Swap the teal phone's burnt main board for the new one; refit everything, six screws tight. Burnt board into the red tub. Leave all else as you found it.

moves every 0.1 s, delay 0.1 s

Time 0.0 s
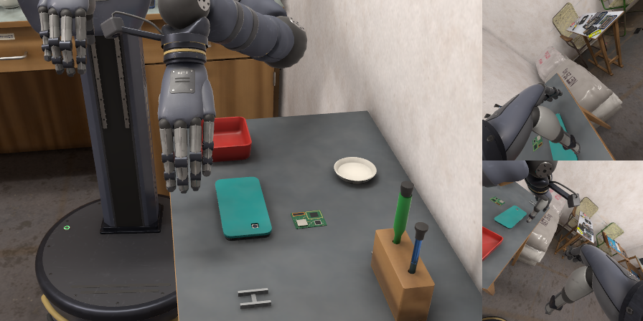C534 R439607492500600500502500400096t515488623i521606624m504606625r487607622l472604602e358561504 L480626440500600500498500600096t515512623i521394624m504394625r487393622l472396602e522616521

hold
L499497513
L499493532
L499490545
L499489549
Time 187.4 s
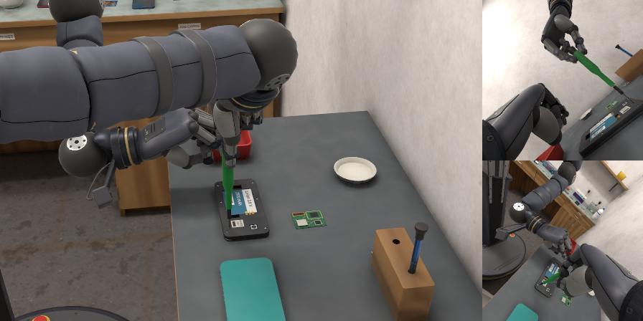C534 R498616428499600503493496600002t514534624i516558625m506545563r490543556l478542551e439556355 L498634456585549518449586507000t521456580i518452625m506457574r490460567l478461560e431597521

R499499500500545500500
R499500502500544500500e468513494
R500500503501544499500e462533507
R500500501500546499500e461545519
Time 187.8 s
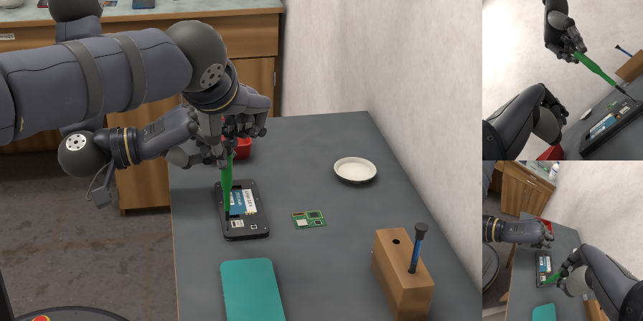C534 R498616428501600503556497583002t514534624i516558625m506545563r490543556l478542551e426561353 L498634456585549518449586507000t521456580i518452625m506457574r490460567l478461560e431597521

R500500498499548500500t505528488
R500500499500550500500e476543534
R501500500500550500500
R501501500499550500500
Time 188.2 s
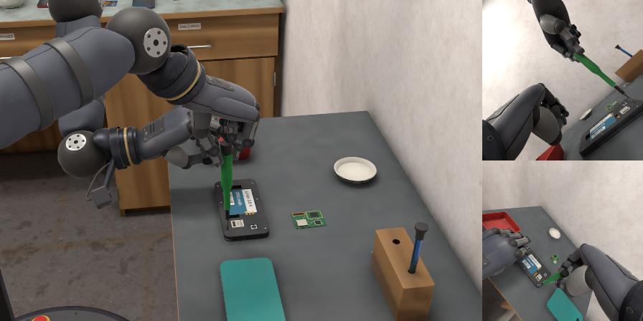C534 R498616428503600503593496536002t514534624i516558625m506545563r490543556l478542551e416575361 L498634456585549518449586507000t521456580i518452625m506457574r490460567l478461560e431597521

R501500500499549500500
R499500500499543501500
R499501501499534501500
R499502501499521501500
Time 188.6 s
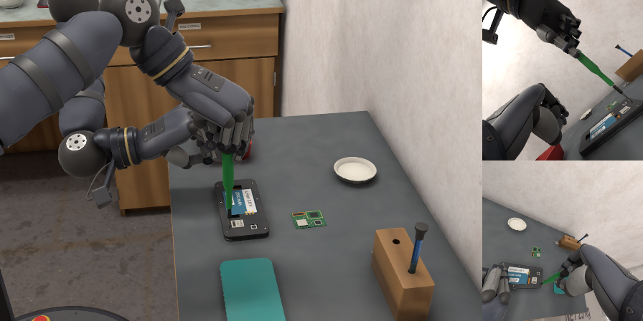C534 R498616427505600500595496468002t515534624i516558625m506545563r490543556l478542551e414590383 L498634456585549518449586507000t521456580i518452625m506457574r490460567l478461560e431597521

R499503500499509501500
hold
hold
R500501501
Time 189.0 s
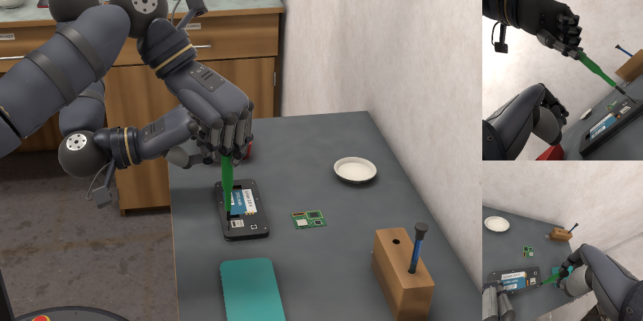C534 R498616427504600499587496451002t515534624i516558625m506545563r490543556l478542551e415593390 L498634456585549518449586507000t521456580i518452625m506457574r490460567l478461560e431597521

hold
hold
hold
hold
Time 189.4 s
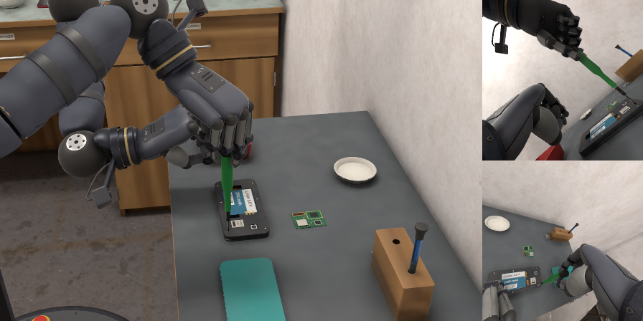C534 R498617427504600499587496451002t515534624i516558625m506545563r490543556l478542551e415593390 L498634456585549518449586507000t521456580i518452625m506457574r490460567l478461560e431597521

R499500500
R498500501
R499501501
hold
R500501500
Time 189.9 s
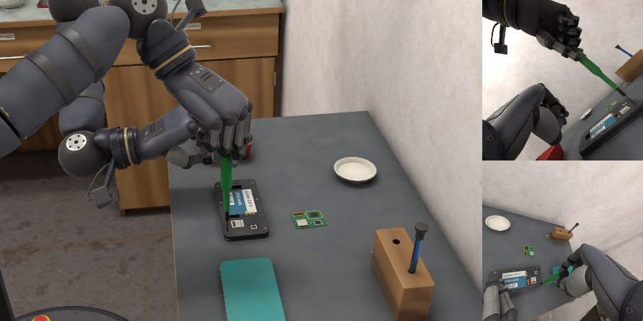C534 R498617428504600499587496451002t515534624i516558625m506545563r490543556l478542551e415594391 L498634456585549518449586507000t521456580i518452625m506457574r490460567l478461560e431597521

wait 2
R499498500
R499497500t506528488
R500497500
hold
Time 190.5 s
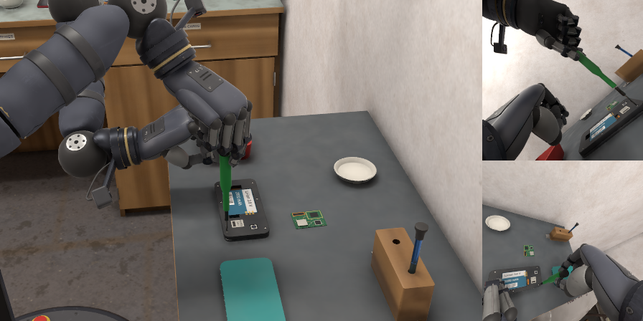C534 R498617428504600499587496451002t515534624i516558625m506545563r490543556l478542551e415594391 L498634456585549518449586507000t521456580i518452625m506457574r490460567l478461560e431597521

R500500500
R500501500
hold
hold
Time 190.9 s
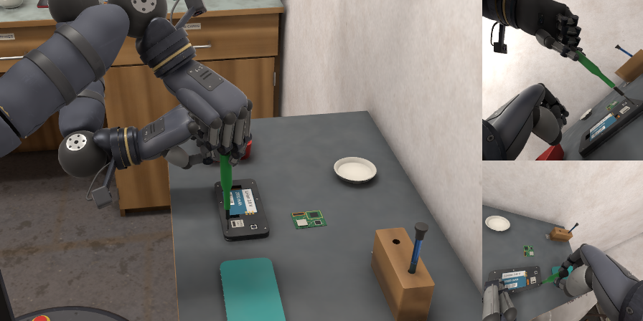C534 R498616427504600499587496451002t516534624i516558625m506545563r490543556l478542551e415594391 L498634456585549518449586507000t521456580i518452625m506457574r490460567l478461560e431597521

hold
R499501500
R499501499
R499501499
R500501499
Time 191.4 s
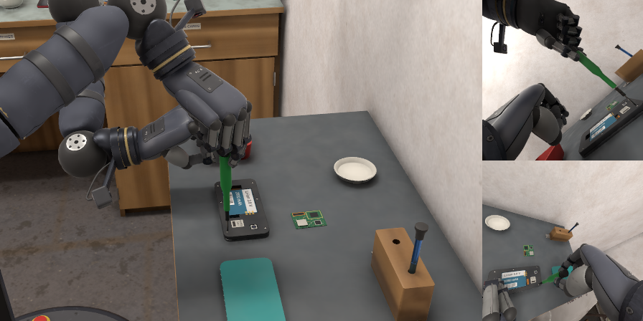C534 R497617427504600499587496451002t516534624i516558625m506545563r490543556l478542551e414593390 L498634456585549518449586507000t521456580i518452625m506457574r490460567l478461560e431597521

R500501500
hold
hold
R500498500
R500497500
